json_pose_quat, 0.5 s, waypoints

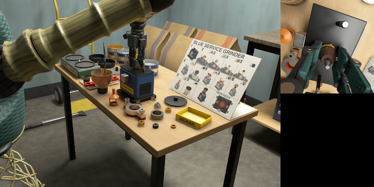R 741 -96 178, 0 0 -100, 99 -14 0, 33. Base. Camera -152 -1059 611, 63 66 -41, 73 -68 2
{"arm": {"position": [0.741, -0.096, 0.178], "rotation": [0.001, -0.756, -0.654, 0.002], "gripper": 0.033}, "base": [0.000, 0.000, 0.000]}

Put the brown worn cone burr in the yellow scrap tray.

{"arm": {"position": [0.741, -0.093, 0.178], "rotation": [0.000, -0.756, -0.654, 0.002], "gripper": 0.029}}
